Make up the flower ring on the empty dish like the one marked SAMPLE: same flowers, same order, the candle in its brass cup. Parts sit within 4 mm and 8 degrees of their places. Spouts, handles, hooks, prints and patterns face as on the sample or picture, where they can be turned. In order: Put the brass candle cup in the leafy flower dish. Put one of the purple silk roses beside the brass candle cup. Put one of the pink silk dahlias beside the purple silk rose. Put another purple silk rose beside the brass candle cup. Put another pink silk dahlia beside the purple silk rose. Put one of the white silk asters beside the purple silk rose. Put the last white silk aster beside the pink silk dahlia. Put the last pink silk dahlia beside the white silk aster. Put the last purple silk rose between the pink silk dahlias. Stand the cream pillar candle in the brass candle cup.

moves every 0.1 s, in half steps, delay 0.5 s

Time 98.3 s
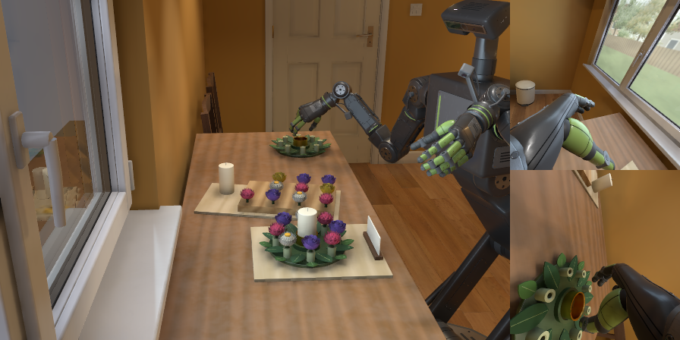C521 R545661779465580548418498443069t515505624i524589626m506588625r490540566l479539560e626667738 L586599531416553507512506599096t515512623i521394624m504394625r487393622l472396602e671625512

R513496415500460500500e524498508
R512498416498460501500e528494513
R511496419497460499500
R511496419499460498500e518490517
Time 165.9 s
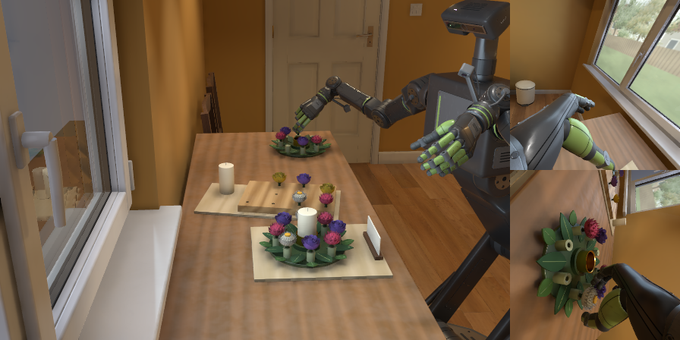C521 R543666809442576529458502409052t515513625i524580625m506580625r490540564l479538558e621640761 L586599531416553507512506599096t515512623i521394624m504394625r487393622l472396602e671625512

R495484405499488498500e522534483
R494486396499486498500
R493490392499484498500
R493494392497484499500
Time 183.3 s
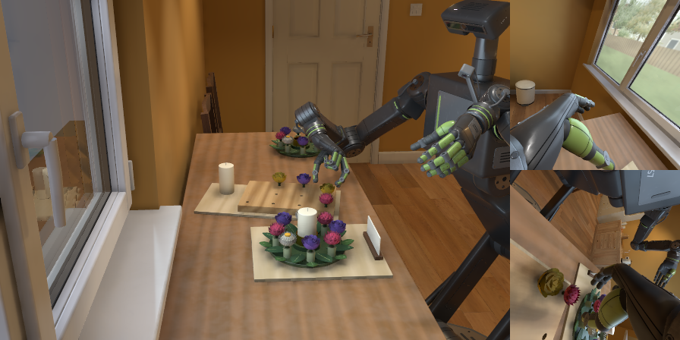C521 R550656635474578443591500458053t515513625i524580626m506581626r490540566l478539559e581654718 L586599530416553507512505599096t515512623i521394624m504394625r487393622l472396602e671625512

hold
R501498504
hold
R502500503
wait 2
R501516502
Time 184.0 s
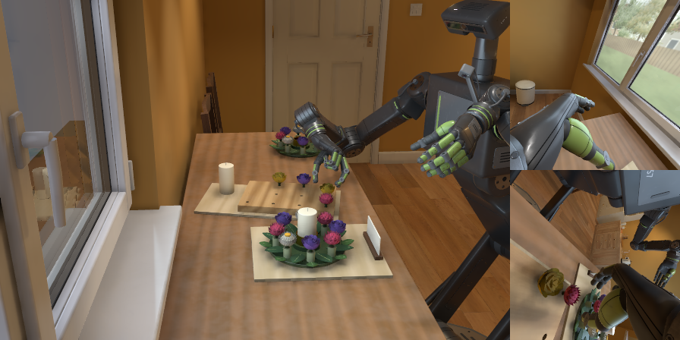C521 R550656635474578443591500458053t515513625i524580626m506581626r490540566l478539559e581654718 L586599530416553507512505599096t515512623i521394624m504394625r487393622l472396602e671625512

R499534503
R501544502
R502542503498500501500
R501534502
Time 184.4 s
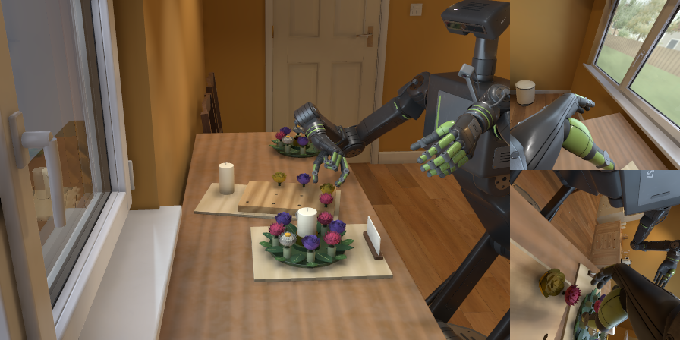C521 R550656635474578443591500458053t515513625i524580626m506581626r490540566l478539559e581654718 L586599530416553507512505599096t515512623i521394624m504394625r487393622l472396602e671625512

R501524502
R503512501
hold
hold
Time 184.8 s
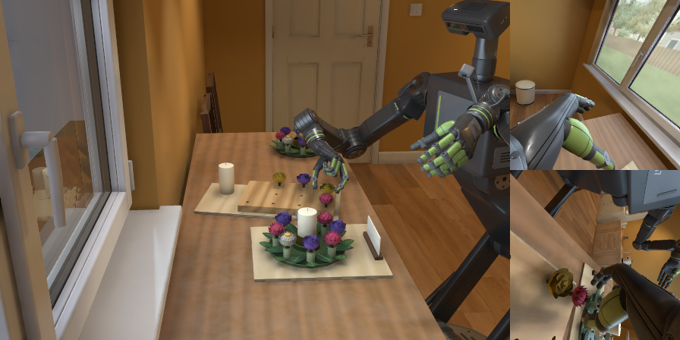C521 R550664636474578443591500458053t515513625i524580626m506581626r490540566l478539559e584657719 L586599530416553507512505599096t515512623i521394624m504394625r487393622l472396602e671625512

hold
Rt500511500i500490500m500489500
Rt500504500i500498500m500498500l501500500
Rt500504500i500496500m500496500
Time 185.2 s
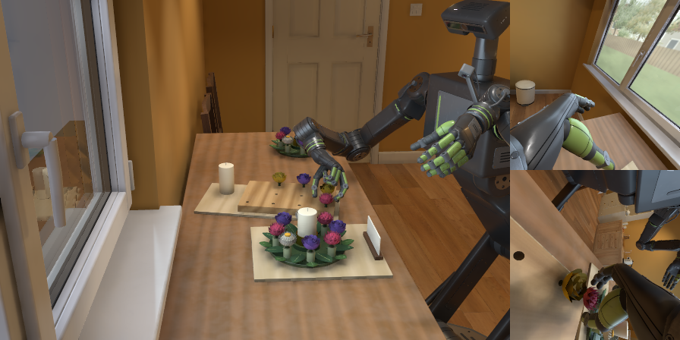C521 R550669636473578443591500458053t515513625i524580626m506581626r490540566l478539559e586659720 L586599530416553507512505599096t515512623i521394624m504394625r487393622l472396602e671625513

Ri500498499m500498499
Rt500506499i500495499m500494499r500500499l500500499
Rt501510498i499494499m500493498r500500497l500500497
Rt501512498i499494500l501500497
Rm500494498r500500497
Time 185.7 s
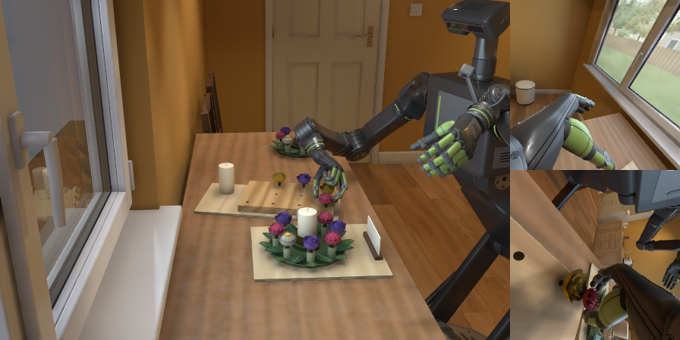C521 R550669635473578443591500458043t515518625i524575626m506576626r490540566l479539559e586659720 L586599530416553507512505599096t515512623i521394624m504394625r487393622l472396602e671625513

Rt500511498i500494499m500493499r500500497l501501498
Rl500500498
Rr500500497l500500498
R501492502r500500497l500500498
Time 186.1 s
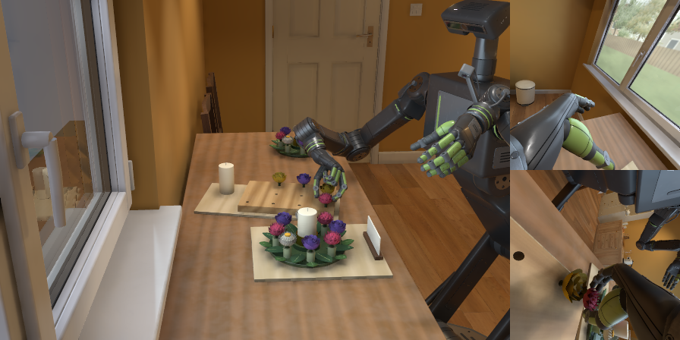C521 R550668635473578443591500458038t515519624i524572625m506574625r490540564l479539558e586658720 L586599530416553507512505599096t515512623i521394624m504394625r487393622l472396602e671625513

R501484502
R499472503r500501498l500501498
R499464503
R503454508500502500500t500511498i499495499m500494498r500501498
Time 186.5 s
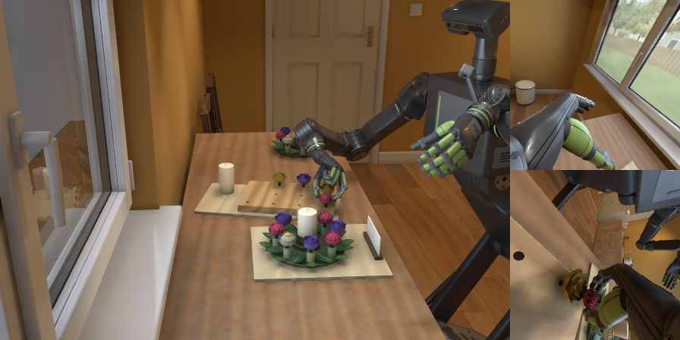C521 R550668636473578443591500458035t515521624i524570625m506572625r490540561l479539555e586658720 L586599530416553507512505599096t515512623i521394624m504394625r487393622l472396602e671625513

R504444517500506500500
R504442536498510501500r500501499l500501499
R506446561497516502500
R507456584494520502500e535492568
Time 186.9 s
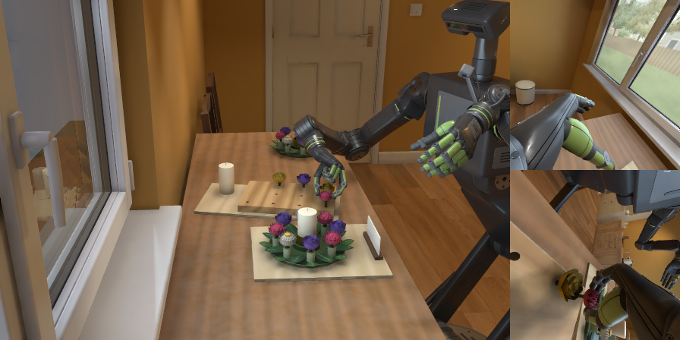C521 R550664636473578443591500458034t515522624i524570625m506572625r490540558l479540553e584657719 L586599530416553507512505599096t515512623i521394624m504394625r487393622l472396602e671625513

R508468600494524502500r499501499e554492579
R509480609495526503500e569488586
R509486612498528504500e580488581
R508492610497528502500e586494568
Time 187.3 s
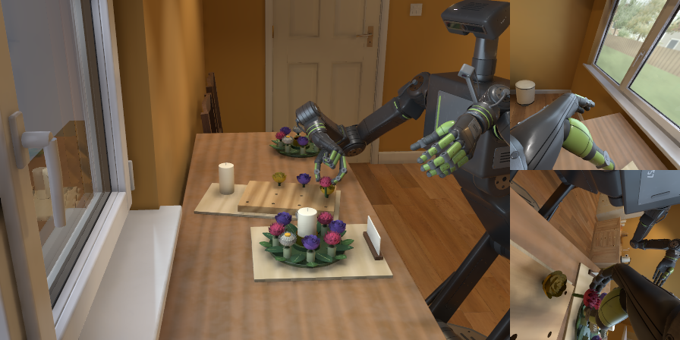C521 R550653641470577444588500453033t515522624i523569625m507571625r490541557l478541551e584653725 L586599530416553507512505599096t515512623i521394624m504394625r487393622l472396602e671625513

R508496607497528502500e588504550
R509500609498528504500e585514530
R508500610499528503500
R505500609499528503500
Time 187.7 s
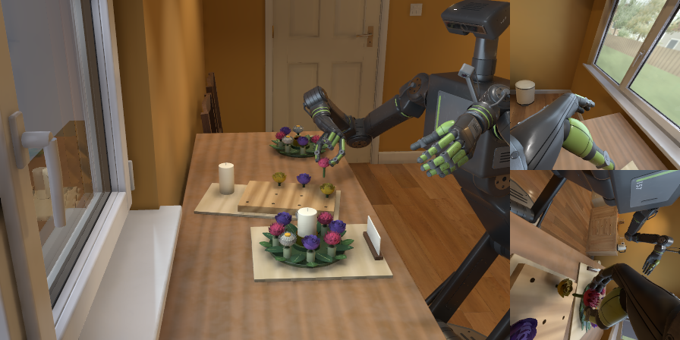C521 R552647663458574448578500437032t515523624i523569625m507571625r490542556l478541551e598651743 L586599531416553507512505599096t515512623i521394624m504394625r487393622l472396602e671625513

R505500609498528501500
R505502609500528500500
R507502608500528500500e553500508
R507502608500528500500e551488516
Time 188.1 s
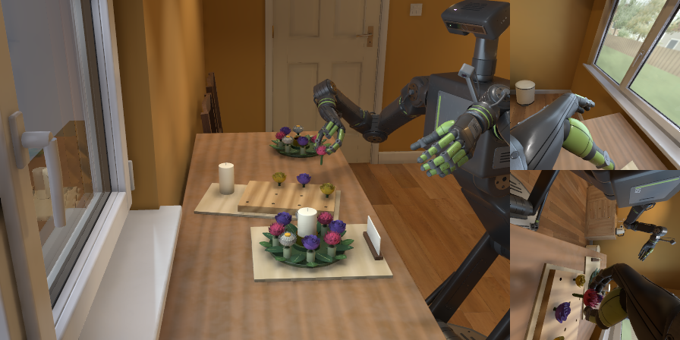C521 R553646686446572456563500423032t515523624i523569625m507571625r490542556l478541551e616653751 L586599531416553507512506599096t515512623i521394624m504394625r487393622l472396602e671625512

R506502611502528499500e546486515
R505500609502528499500e544478519
R504500608502528499500e535478517
R504500608501528497500e522484512
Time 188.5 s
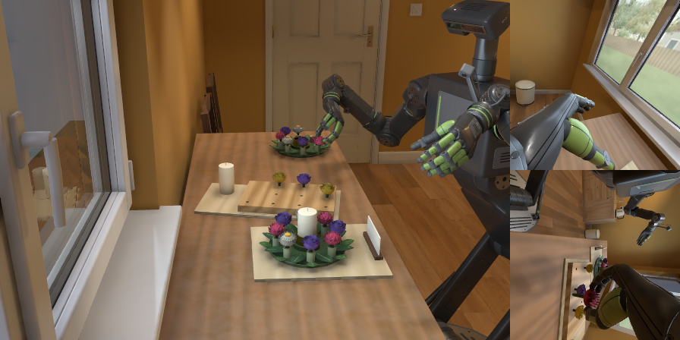C521 R554646710437571467546500411032t515523624i523569625m507571625r490542556l478541551e628656752 L586599531416553507512506599096t515512623i521394624m504394625r487393622l472396602e671625512

R505500609502530496500e514484510
R505500609502530496500e522470519
R504500608502528496500e519466521
R502500609501528494500e505472518
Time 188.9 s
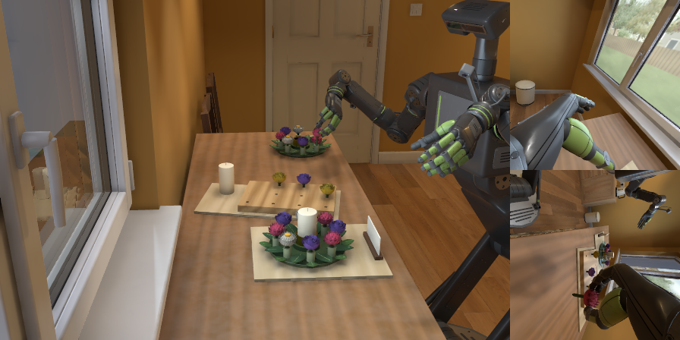C521 R555646734432571480528500404032t515523624i523569625m507571625r490542556l478541551e637652756 L586599531416553507512506599096t515512623i521394624m504394625r487393622l472396602e671625512

R502502609501528494500e495476515
R503506606501528494500e493476514
R504510608501530494500e491474515
R502516602501528494500e487476513
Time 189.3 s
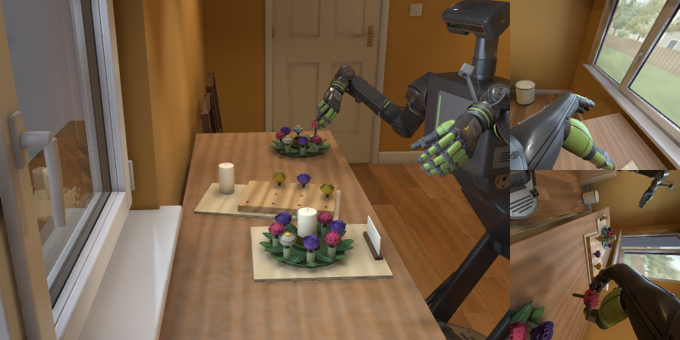C521 R556646758431572495507500400032t515523624i523569625m507571625r490542556l478541551e641646759 L586599531416553507512506599096t515512623i521394624m504394625r487393622l472396602e671625513

R503524592499524496500e486478512
R501532574499520496500
R501538557499518496500
R501536535501512497500
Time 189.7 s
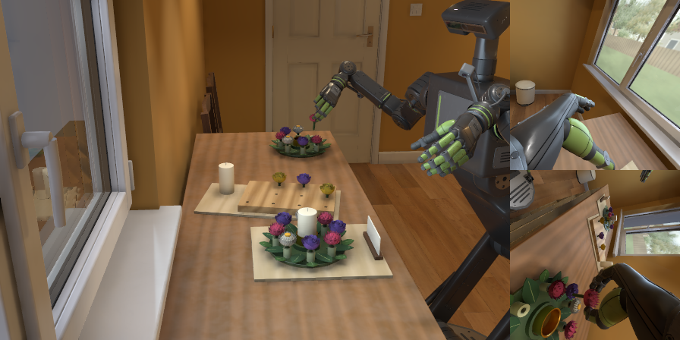C521 R557647782434575508487499401032t515523624i523569625m507571625r490542556l478541551e639640763 L586599531416553507512506599096t515512623i521394624m504394625r487393622l472396602e671625512

R501532516502508499500
R499522503
hold
Rt499509499i500495499r500501500
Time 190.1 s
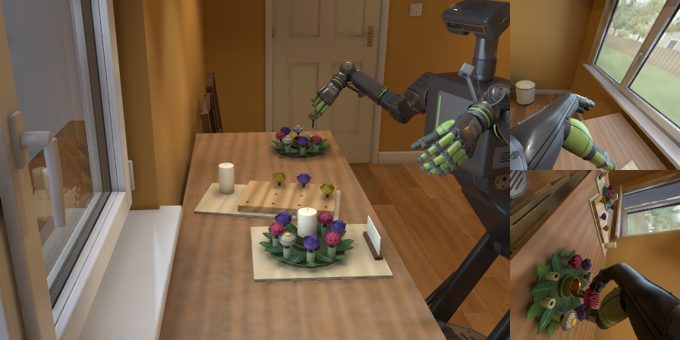C521 R557653801439577518471499404032t515523624i523569625m507571625r490542556l478541551e636637765 L586599531416553507512506599096t515512623i521394624m504394625r487393622l472396602e671625512

R501498497
hold
hold
Rt501508498i500497499m499495499
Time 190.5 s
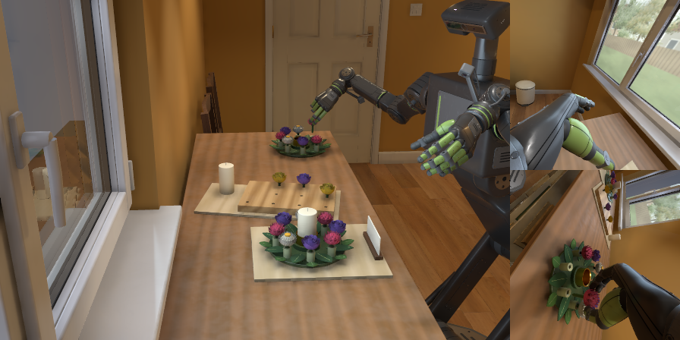C521 R557659805441578521466500406032t515523624i523569625m507571625r490542556l478541551e636638764 L586599531416553507512506599096t515512623i521394624m504394625r487393622l472396602e671625512

R499496496t501507499
R498496494t501506499i500498500m499496500
Rm500496499
Rt501507499
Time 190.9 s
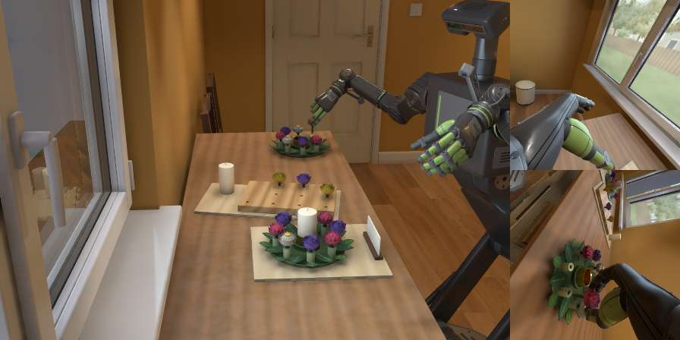C521 R558659805441578521466500406032t514523624i524569625m507571625r490543556l478541551e636638764 L586599531416553507512506599096t515512623i521394624m504394625r487393622l472396602e671625512

Ri499496500m500495499
hold
R501502497502500499500t500506499i499497499m500496499r500500501l501500501
R501506494504500495500t500505499i500498499
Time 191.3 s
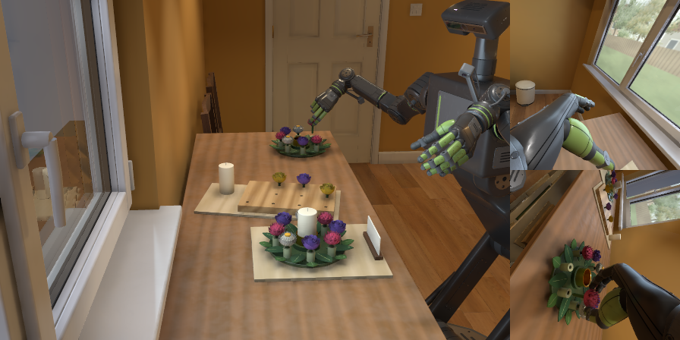C521 R557659804441578521466500406033t515522624i524569625m506571626r490543556l478541551e636638764 L586599531416553507512506599096t515512623i521394624m504394625r487393622l472396602e671625512

R501512494t500504499m500497499r500499502l501499502
R501516497i500499500r500499503l500499502
R499518498t500506499i499498500l500499502
R499518498t500509499m500496499r500500501
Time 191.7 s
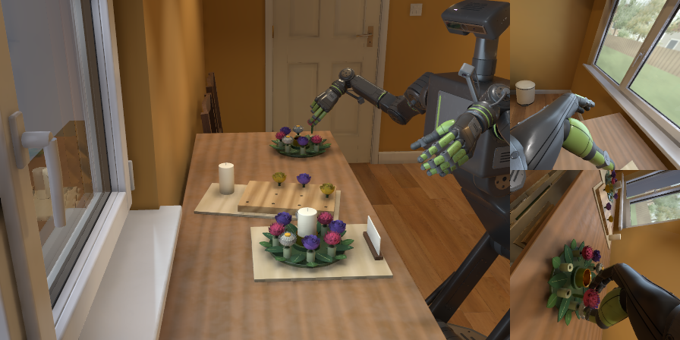C521 R557659804441578521466500406033t515522624i524568626m506570626r490543556l478541551e637638764 L586599531416553507512506599096t515512623i521394624m504394625r487393622l472396602e671625512

R499518498i499497499r500501499l500500499
R499518498r500501498l500501498
R501514497t500507499
R502510499t500506499m500496499l501500500
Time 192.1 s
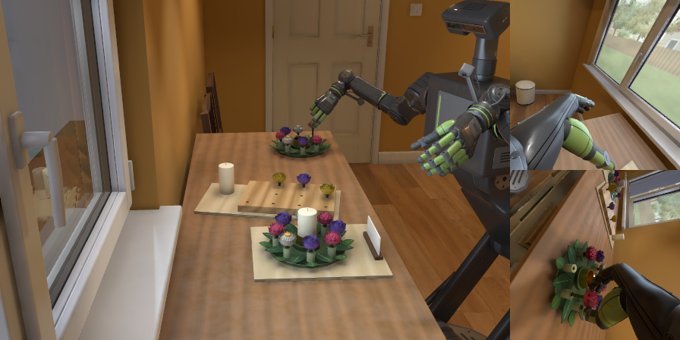C521 R558663804442579522466502406033t515521624i524569625m506570626r490542559l478541553e637639763 L586599531416553507512506599096t515512623i521394624m504394625r487393622l472396602e671625512

R502504499t500505499i500498500
Rm500497499r500499501
Rl500500501
R499498498r500499501
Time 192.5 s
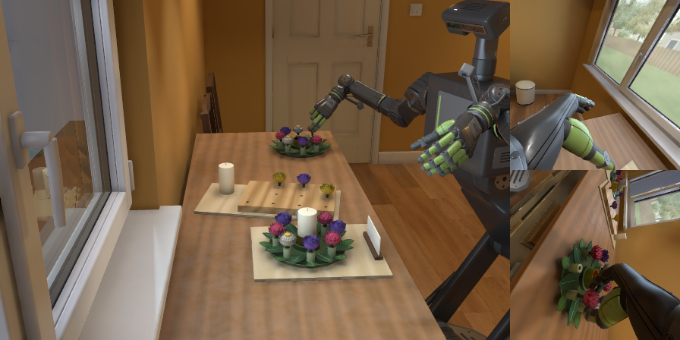C521 R557667804442579522466502406033t515522624i524569625m506571626r490542558l478541553e637641762 L586599531416553507512506599096t515512623i521394624m504394625r487393622l472396602e671625512

Rt500504499
Rt500501500i500499500m500499500
Rt500499500i500501500m500501500r500500499l500500499
Rt500497500i500503500m500503500
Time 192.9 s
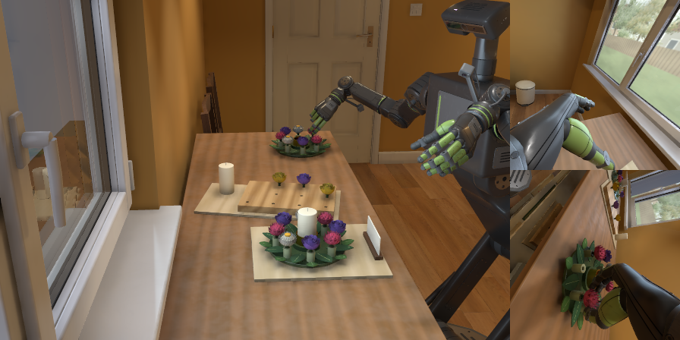C521 R558668804442579522466502406033t515521624i524569625m506571626r490542558l479541553e637641762 L586599531416553507512506599096t515512623i521394624m504394625r487393622l472396602e671625512

Rt500496500i500505500m500505500
Rt500491500i500511500m500509500r500500502l500500502
Rt500495500i500509500r500500504l500500502
Rr500499503l501498503
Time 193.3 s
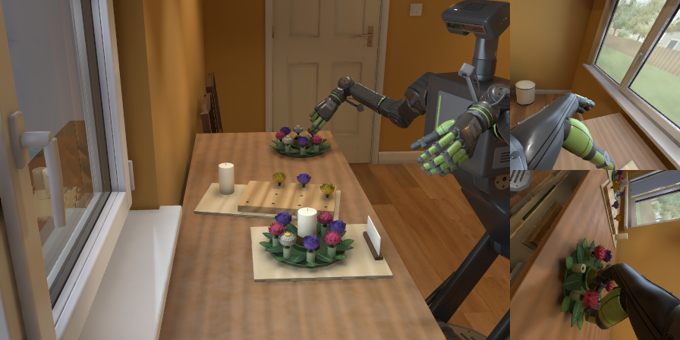C521 R557668804442579522466502406034t515520624i524569625m506571626r490541559l478541554e637641762 L586599531416553507512506599096t515512623i521394624m504394625r487393622l472396602e671625512

Rm500501499r500500502l501498503
Rr500500502l501499503
R501496497r500500502
R501490497r500500502l500500502
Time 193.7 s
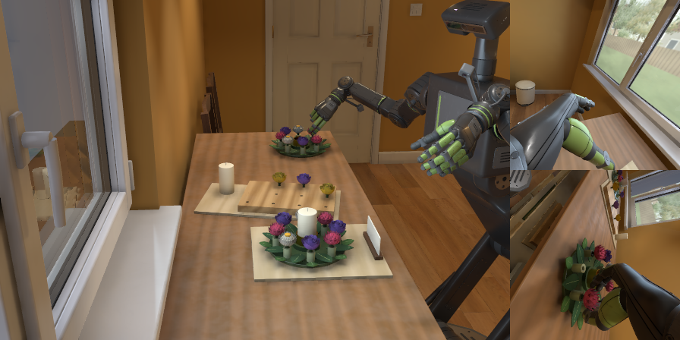C521 R557668804442579522466502406048t515514625i524577626m506578626r490541559l478541554e637641762 L586599531416553507512506599096t515512623i521394624m504394625r487393622l472396602e671625512

R501480497r500500502l500500502
R499468498r500500502
R499460496
R497458481502498503500r500499501
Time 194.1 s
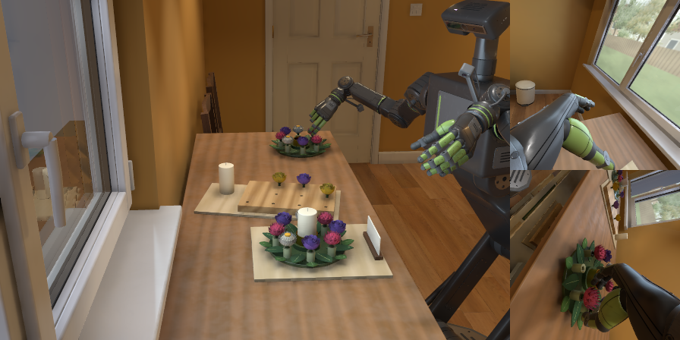C521 R557668804442579522466502406052t515513624i524581625m506581625r490541563l479539557e637641762 L586599531416553507512506599096t515512623i521394624m504394625r487393622l472396602e671625512

R494458458502494506500
R492466433503490508500e523520487
R489476414502488511500e527530480
R486486399503486512500e526540474
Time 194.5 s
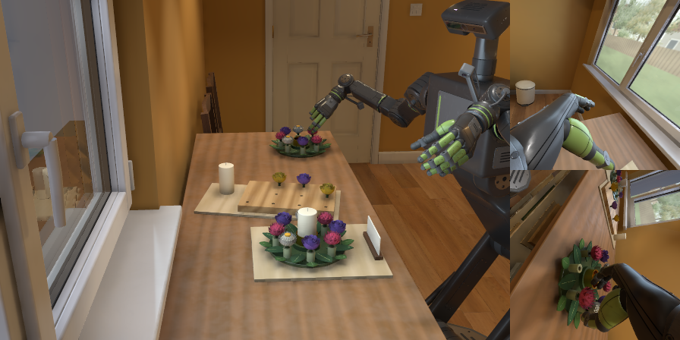C521 R558664804442579522466502406052t515513624i524581625m506581625r490541565l479539559e637639763 L586599531416553507512506599096t515512623i521394624m504394625r487393622l472396602e671625512

R483490391502484513500e521544470
R484494388502484513500e516540470
R484496388500484512500
R482498390499484510500
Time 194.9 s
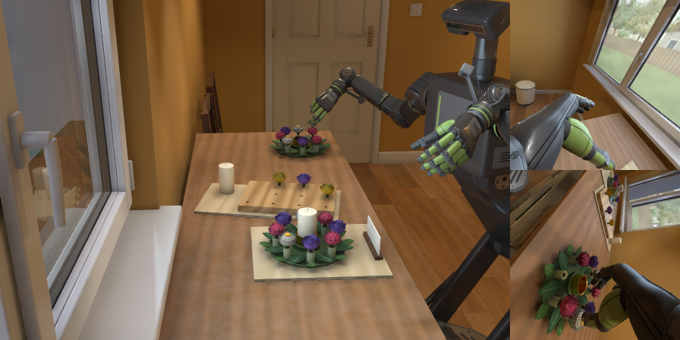C521 R556656794438575521471503404052t515513624i524581625m506581625r490540566l479539559e641643761 L586599531416553507512506599096t515512623i521394624m504394625r487393622l472396602e671625513

R482500390500484507500
R482500390499484506500
R482500390498484504500
R482500390498484501500
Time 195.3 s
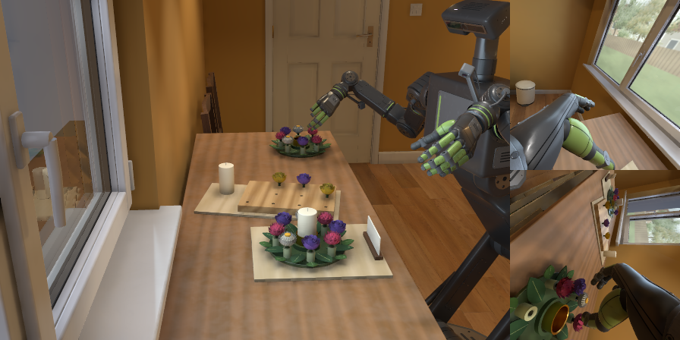C521 R553654771429569515481502402052t515513624i524581625m506581625r490540566l479539559e645652754 L586599531416553507512506599096t515512623i521394624m504394625r487393622l472396602e671625513

R482498390499484498500
R482498390499484496500
R482498392498486494500
R481498391498484494500
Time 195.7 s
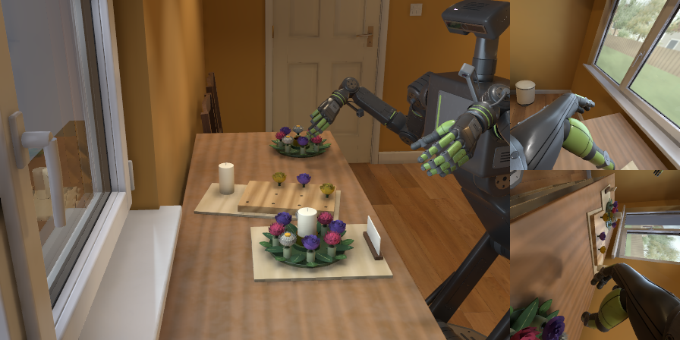C521 R549654747424565507492502400052t515513624i524581625m506581625r490540566l479539559e645657750 L586599531416553507512506599096t515512623i521394624m504394625r487393622l472396602e671625513

R482498390499484491500
R481498391500484488500e432470523
R482498392500486486500e419462522
R483500401501486487500e415464513
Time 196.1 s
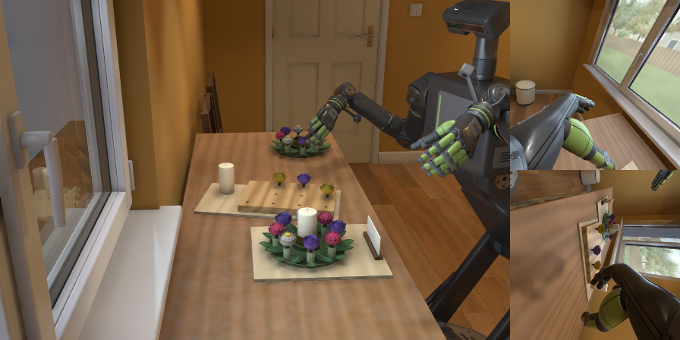C521 R545654723425567499503502400052t515513624i524581625m506581625r490540566l479539559e639657750 L586599531416553507512506599096t515512623i521394624m504394625r487393622l472396602e671625513

R483500408501486487500e416468503
R485502423501490490500
R487504437502492492500
R491506453500492493500
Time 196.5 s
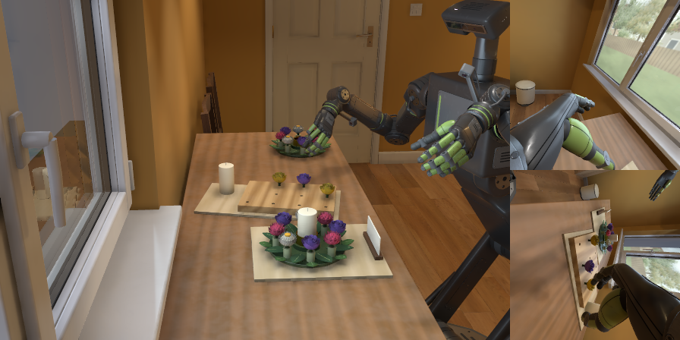C521 R541654699431572491514501401052t515513624i524581625m506581625r490540566l479539559e625652754 L586599531416553507512506599096t515512623i521394624m504394625r487393622l472396602e671625512

R494506468499494496500
R498504482
hold
hold
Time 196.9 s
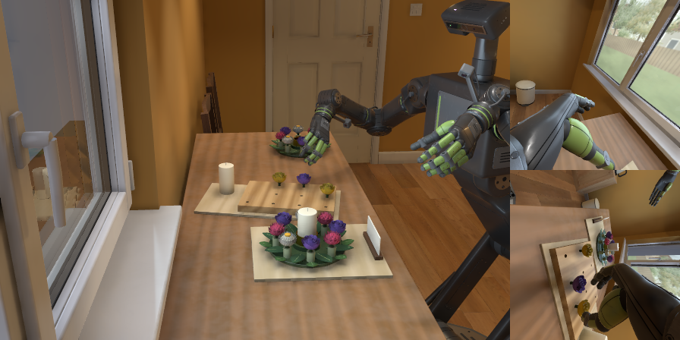C521 R538655680439578486523501403052t515513624i524581625m506581625r490540566l479539559e609646753 L586599531416553507512506599096t515512623i521394624m504394625r487393622l472396602e671625512

hold
hold
R501500502
R502500503
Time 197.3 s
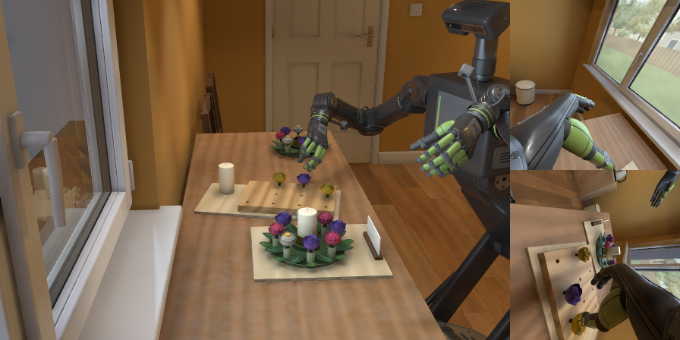C521 R537656673441580485526501403052t515513624i524581625m506581625r490540566l479539559e604646751 L586599531416553507512505599096t515512623i521394624m504394625r487393622l472396602e671625512

hold
hold
R501498502
hold
R501500502
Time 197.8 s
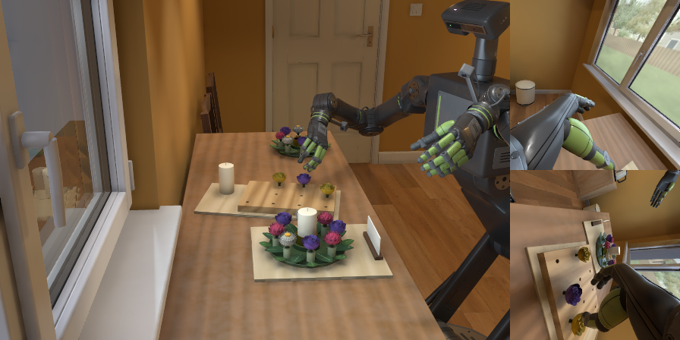C521 R537657674441580484526500403052t515513624i524581625m506581625r490540566l479539559e605647751 L586599531416553507512505599096t515512623i521394624m504394625r487393622l472396602e671625512

R500514500501500497500
R501530497
R501542497499500498500
R503544501
R501534502
R503524501
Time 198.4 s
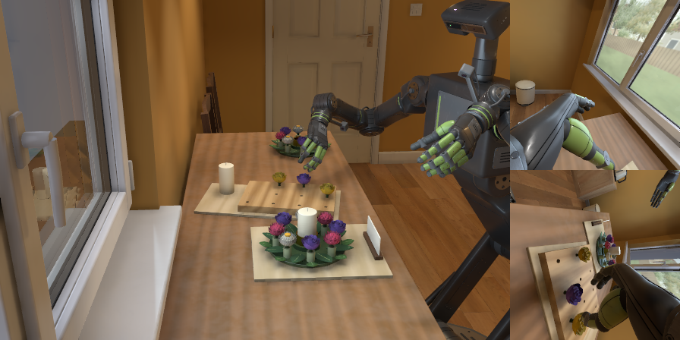C521 R537658674442580485526500403052t515513624i524581625m506581625r490540566l479539559e605647751 L586599531416553507512506599096t515512623i521394624m504394625r487393622l472396602e671625512

R502512499
hold
hold
R501498502
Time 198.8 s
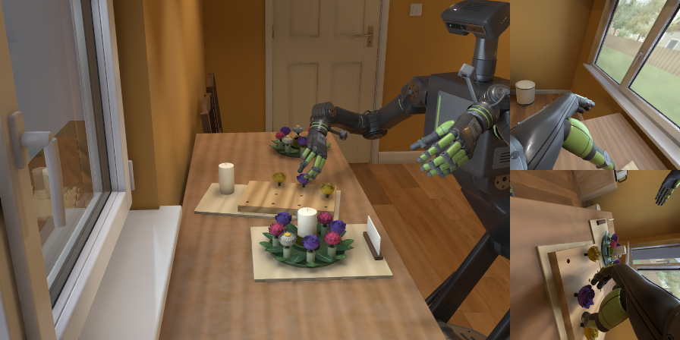C521 R537667674443580484526500403052t515513624i524581625m506581625r490540566l479539559e608650751 L586599531416553507512506599096t515512623i521394624m504394625r487393622l472396602e671625512

Rt500505500i500495500m500496500
Rt500501500i500499500m500498500
Rt500506500i500497500m500498500r500500499l500500499
Ri500495500m501496500r500501500l501500500
hold
Rt500504500i500495500m500496500r500500501l500500501
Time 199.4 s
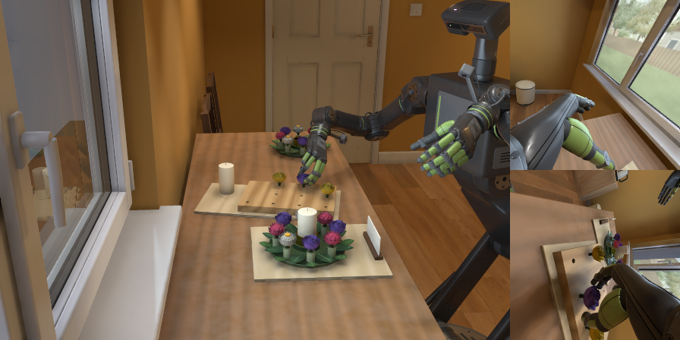C521 R537668674443580484526500403052t515513624i524580625m506581625r490540566l479539559e609651750 L586599531416553507512506599096t515512623i521394624m504394625r487393622l472396602e671625512

Rt500499500i500499500m500495500
Rt500504500i499498500m500499500
Rt501509498i499496499m500498499r500500497l500501498
Rt501511498i499495499m500498499l501500497
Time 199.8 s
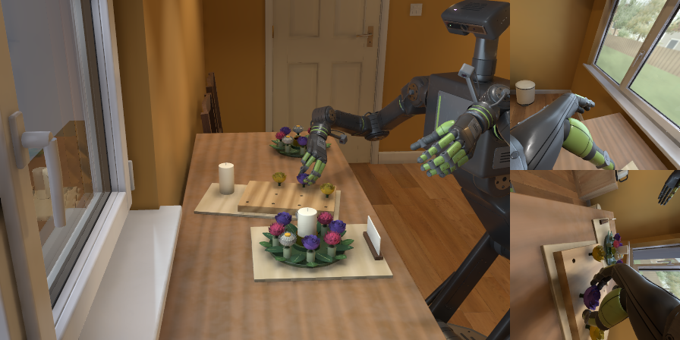C521 R537668674443580484526500403042t515519624i524575625m506576625r490540566l479539559e609651750 L586599531416553507512506599096t515512623i521394624m504394625r487393622l472396602e671625512

Rm500497499r500500497l501501497
Rt500510498i500494499m500495499r500500497l501501497
Rr500500497
Ri500493499m500495499r500500497l500500498
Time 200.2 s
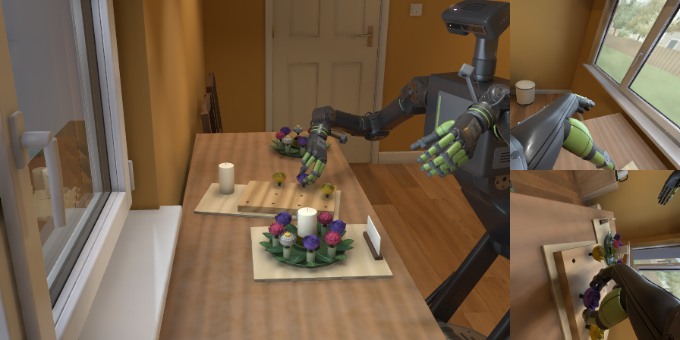C521 R537668674443580484526500403040t515518625i524573626m506574625r490540566l478539560e609651750 L586599531416553507512505599096t515512623i521394624m504394625r487393622l472396602e671625512

Ri499494499r500500497l500500498
Rt501510499i499494499m500495499l500500498
R501490502t501511498r500501497l500501498
R501480502i499494499m499495499l500501498
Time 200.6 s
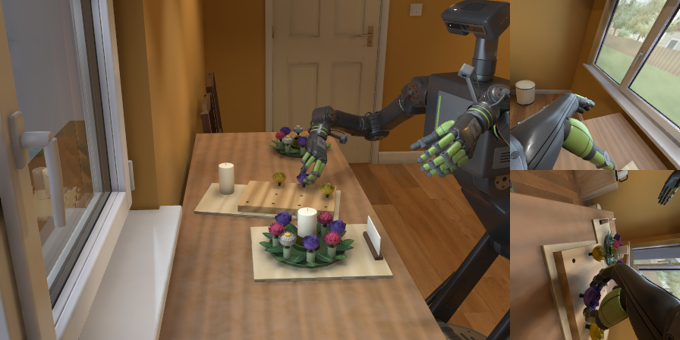C521 R537668674443580484526500403037t515521624i524573625m507574625r490540562l479540556e609651750 L586599531416553507512506599096t515512623i521394624m504394625r487393622l472396602e671625512

R500468500
R500460500r499501499l500501498
R501450509500504500500
R500444522500512500500
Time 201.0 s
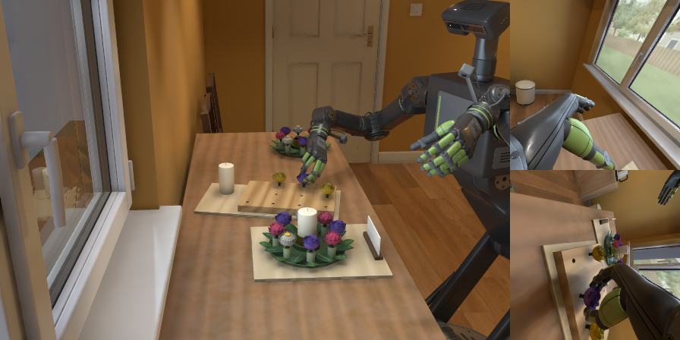C521 R537668674443580484526500403035t515522624i524572625m507573625r491540559l479541553e609650750 L586599531416553507512506599096t515512623i521394624m504394625r487393622l472396602e671625512

R498446544500520500500t500510498i500494499r500501499e509480518
R500452565500526500500e526484521
R499462582500532500500e540492521
R501472593502536499500e545504514
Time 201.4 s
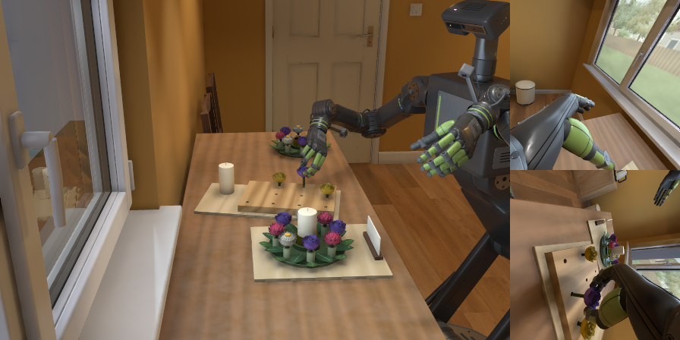C521 R537660674442580485525500403034t515523624i523571625m506572625r490542557l478542551e606647752 L586599531416553507512505599096t515512623i521394624m504394625r487393622l472396602e671625512

R502480597502536499500e547516505
R503486596501538502500e549520501
R503492596501538502500e548522497
R505496595502538499500
